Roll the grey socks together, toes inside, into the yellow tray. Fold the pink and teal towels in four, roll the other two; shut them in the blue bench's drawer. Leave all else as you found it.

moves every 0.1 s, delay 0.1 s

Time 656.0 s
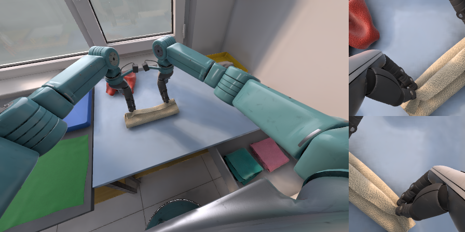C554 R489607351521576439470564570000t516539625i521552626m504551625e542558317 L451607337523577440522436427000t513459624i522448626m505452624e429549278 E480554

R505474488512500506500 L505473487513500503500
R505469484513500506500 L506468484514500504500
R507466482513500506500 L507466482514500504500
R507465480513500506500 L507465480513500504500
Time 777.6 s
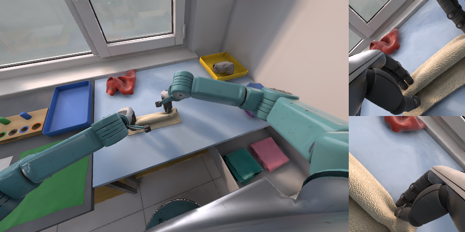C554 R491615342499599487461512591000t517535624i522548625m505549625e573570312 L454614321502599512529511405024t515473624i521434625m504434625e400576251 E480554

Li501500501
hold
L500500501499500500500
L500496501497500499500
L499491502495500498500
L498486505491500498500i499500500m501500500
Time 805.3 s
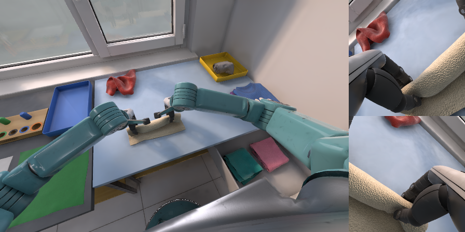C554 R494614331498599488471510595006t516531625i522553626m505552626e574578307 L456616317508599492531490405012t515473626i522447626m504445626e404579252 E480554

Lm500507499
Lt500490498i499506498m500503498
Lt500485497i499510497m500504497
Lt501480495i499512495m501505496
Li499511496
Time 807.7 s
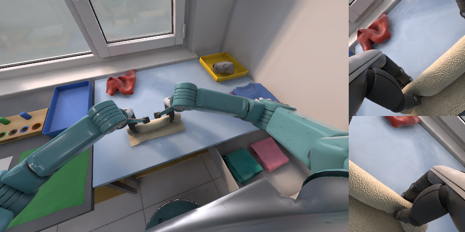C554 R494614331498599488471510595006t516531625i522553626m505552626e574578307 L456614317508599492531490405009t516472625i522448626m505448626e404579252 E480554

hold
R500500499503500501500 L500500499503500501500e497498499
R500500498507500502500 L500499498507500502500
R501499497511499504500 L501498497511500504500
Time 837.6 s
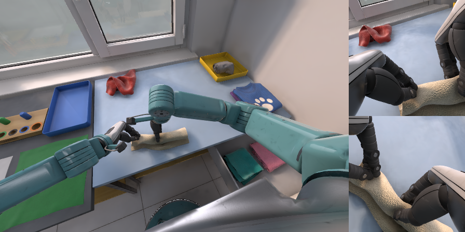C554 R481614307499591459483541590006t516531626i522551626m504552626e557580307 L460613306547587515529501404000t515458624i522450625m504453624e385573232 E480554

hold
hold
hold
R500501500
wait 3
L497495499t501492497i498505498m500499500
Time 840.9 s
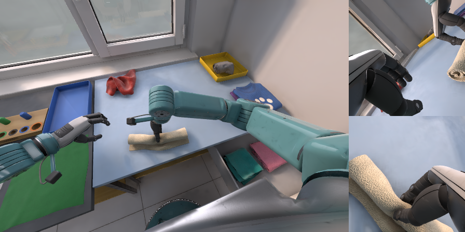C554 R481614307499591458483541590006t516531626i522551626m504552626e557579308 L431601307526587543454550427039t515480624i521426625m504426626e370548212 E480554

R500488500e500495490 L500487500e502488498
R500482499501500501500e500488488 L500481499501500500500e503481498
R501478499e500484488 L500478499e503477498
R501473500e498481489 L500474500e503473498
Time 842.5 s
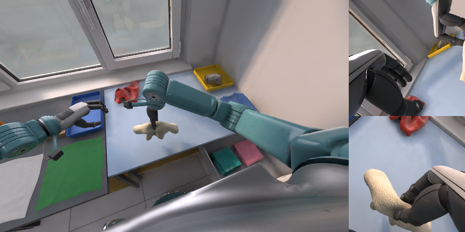C554 R476613321499591459482540590006t516531626i522551626m504552626e550584309 L426600321526586543454551427039t515480624i521426625m504426626e369545225 E480554

R500479500e498480492 L500479500e503476500
R500479500e497480492 L500479500e503475501
R500480500e497481491 L500480500e503476501
R500483500e497482490 L500484501e504479501
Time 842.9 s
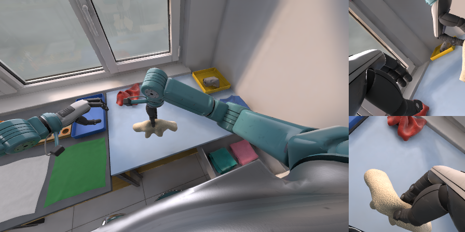C554 R475613324498591459482540590006t516531626i522551626m504552626e548585309 L425600324526586543454551427039t515480624i521426625m504426626e369544228 E480554

R500489500e498487490 L500490500499500500500e503485501
R500495500500500500500e497495493 L500495500e502492501
Re497501496 L500499500e500498500
hold
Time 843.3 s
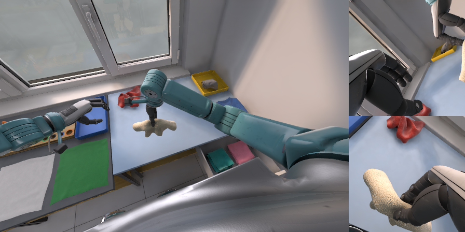C554 R474616326499591459482540590006t516531626i522551626m504552626e547586307 L424603326526587543454550427039t515480624i521426625m504426626e370544231 E480554

hold
hold
hold
hold
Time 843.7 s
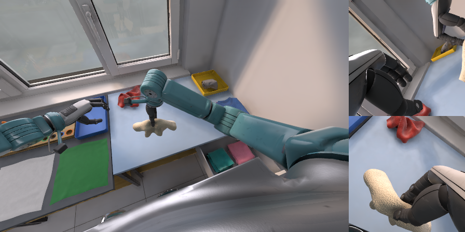C554 R474615326499591459482540590006t516531626i522551626m504552626e546586306 L424603326526587543454550427039t515480624i521426625m504426626e370544231 E480554

hold
hold
hold
hold
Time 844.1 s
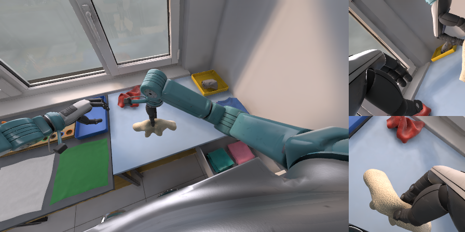C554 R474615326499591459482540590006t516531626i522551626m504552626e546586306 L424603326526587543454550427039t515480624i521426625m504426626e370544231 E480554

hold
hold
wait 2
R509501501500499500500
R519502503500498499500
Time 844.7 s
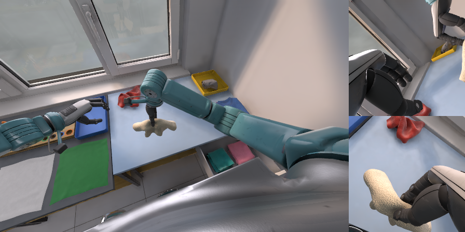C554 R475615326499591459482540590006t516531626i522551626m504552626e546586306 L424603326526587543454550427039t515480624i521426625m504426626e370544231 E480554

R530503505501497499500
R537504506501496500500
R540504506501495500500
R541504506500495499500
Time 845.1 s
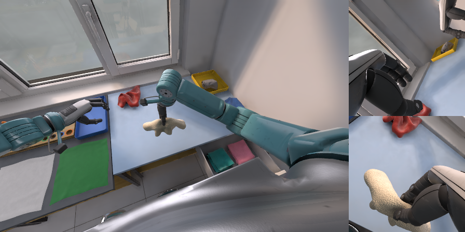C554 R488617328501592460478539589006t516531626i522551626m504552626e557587306 L424603326526586543454550427039t515480624i521426625m504426626e370544231 E480554

R541504506501495499500
R542505506501495500500
R542505506501496500500
R541505506501496499500
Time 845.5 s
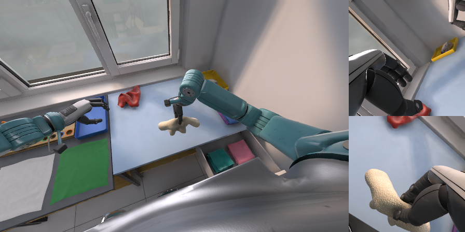C554 R506619331504592462472538588006t516531626i522551626m504552626e574586303 L424603326526586543454550427039t515480624i521426625m504426626e370544231 E480554

R541506503500496499500
R541507500500496499500
R541509498500496499500
R541510496500496500500
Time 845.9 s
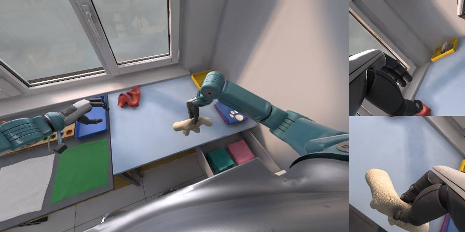C554 R523622332508592463467538587006t516531626i522551626m504552626e590583298 L424603326526586543454550427039t515480624i521426625m504426626e370544231 E480554

R540511495499497500500e538479483
R540510494499497499500
R540510494500497499500
R540511494500497500500
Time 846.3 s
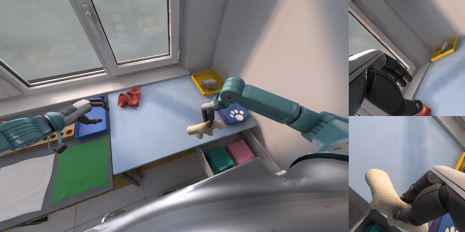C554 R541626330510592462463539585006t516531626i522551626m504552626e606574291 L424602326526586543454550427039t515480624i521426625m504426626e370544231 E480554

R541511494500497500500
R541511494500497499500
R540511494500497499500
R539511492499497499500
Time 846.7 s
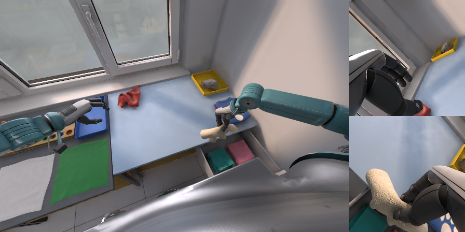C554 R558631327512592463460539583006t516531626i522551626m504552626e618561284 L424602326526586543454550427039t515480624i521426625m504426626e370544231 E480554

R537513488499497500500
R534516483500497500500
R530518478500497499500
R526519475500497499500
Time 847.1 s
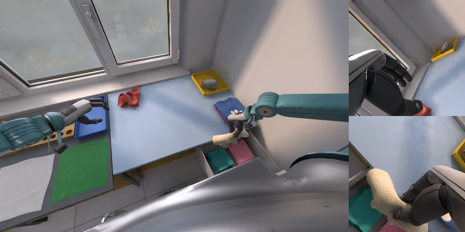C554 R571636322514592463456539581006t516531626i522551626m504552626e624544282 L424602326526586543454550427039t515480624i521426625m504426626e370544231 E480554

R524520473500498499500
R524521472500498499500
R523522471499498499500
R522523471499498499500
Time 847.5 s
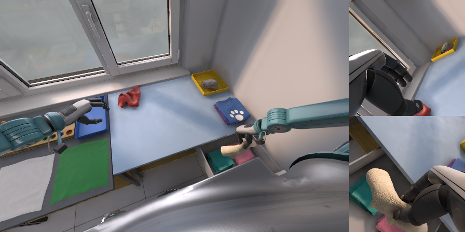C554 R584646310517592464454540579006t517531626i522551626m504552626e624535284 L424602326526587543454550427039t515480624i521426625m504426626e370544231 E480554

R518526473
R515529474
R511532475
R509532477
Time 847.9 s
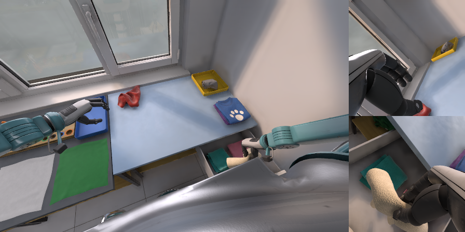C554 R591657298518591463453541578006t517531626i522551626m504552626e625539281 L424602326526587543454550427039t515480624i521426625m504426626e370544231 E480554

R507527482
R505519487
R502510493
hold
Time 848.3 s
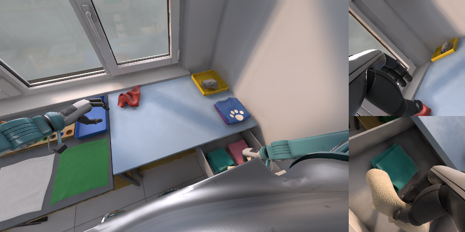C554 R594667291518591463453541578006t517531626i522551626m504552626e625548277 L424602326526587543454550427039t515480624i521426625m504426626e370544231 E480554

R500500500
R500500500
hold
hold
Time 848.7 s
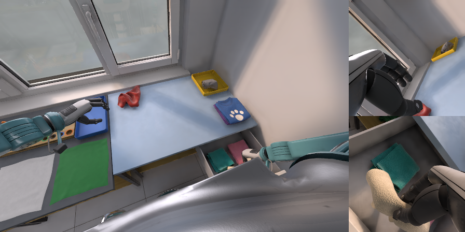C554 R594668291518591463453541578006t517531626i522551626m504552626e625549276 L424602326526587543454550427039t515480624i521426625m504426626e370544231 E480554

hold
R500502500
R501505499
R501509497
R501512496
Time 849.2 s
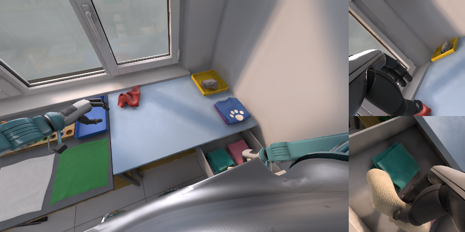C554 R594669291518591463453541578006t517531626i522551626m504552626e625550276 L424602326526587543454550427039t515480624i521426625m504426626e370544231 E480554

R501512496500501500500
R501512497
R501512498
R500513499501501500500
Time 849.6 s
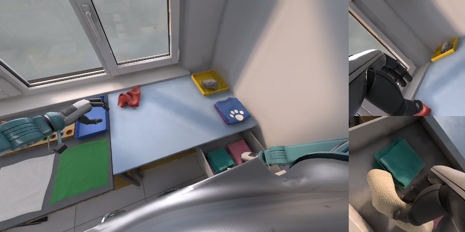C554 R594674289518591463454541579006t517531626i522551626m504552626e625555273 L424602326526587543454550427039t515480624i521426625m504426626e370544231 E480554

R500513500501502500500
R501513501500502500500
R500513501500502500500
R499513502
